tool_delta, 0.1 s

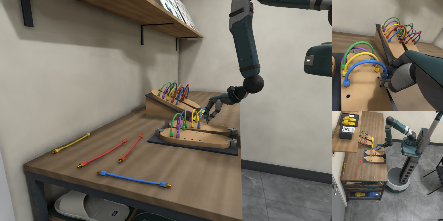R 194 250 866, -44 89 -8, -43 -13 89, 2, tips 16 38 124, 23 55 125, 5 55 125. Base. Camera 307, 0 25 97, 100 -1 0

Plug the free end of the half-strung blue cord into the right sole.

R500500501500499500498t501513496i498493497m500493497 B500500500
